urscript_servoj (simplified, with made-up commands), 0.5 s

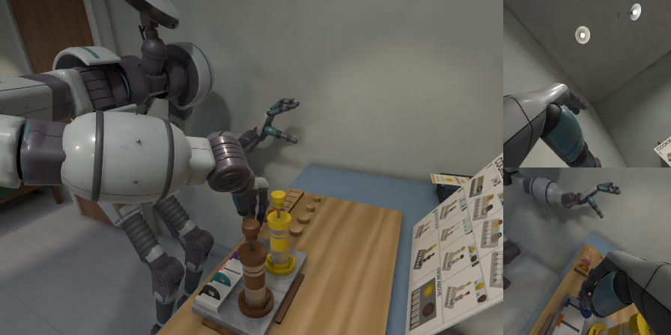R joints 129 63 -117 120 117 -43 -51, 556 -163 119, 0 4 -100, -1 100 4, 0, tips 22 55 152, 33 66 153, 8 66 153. L joints -9 13 17 141 12 21 5, 476 312 249, 100 -1 -2, -2 9 -100, 119, tips 21 14 152, 30 -130 154, 6 -130 154. Torso joints 420. Base. Camera 876 -690 543, -47 79 -40, 87 49 -5
right: servoj([2.2543, 1.0928, -2.0350, 2.1007, 2.0350, -0.7448, -0.8859])
right: rq_move(255)
right: set_thumb([0.022, 0.055, 0.152])
right: set_index([0.033, 0.066, 0.153])
right: set_middle([0.008, 0.066, 0.153])
left: servoj([-0.1584, 0.2344, 0.3012, 2.4650, 0.2122, 0.3606, 0.0919])
left: rq_move(0)
left: set_thumb([0.021, 0.014, 0.152])
left: set_index([0.030, -0.130, 0.154])
left: set_middle([0.006, -0.130, 0.154])
set_torso([0.420])
set_base([0.000, 0.000, 0.0000])

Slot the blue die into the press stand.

right: servoj([2.2234, 1.0743, -2.0379, 2.0890, 2.0120, -0.7275, -0.8806])
right: set_thumb([0.023, 0.073, 0.144])
right: set_index([0.032, 0.058, 0.150])
right: set_middle([0.008, 0.056, 0.149])
left: servoj([-0.1613, 0.2330, 0.2977, 2.4580, 0.2101, 0.3672, 0.0904])
left: set_thumb([0.021, 0.013, 0.152])
set_torso([0.423])
set_base([0.000, 0.000, 0.0002])
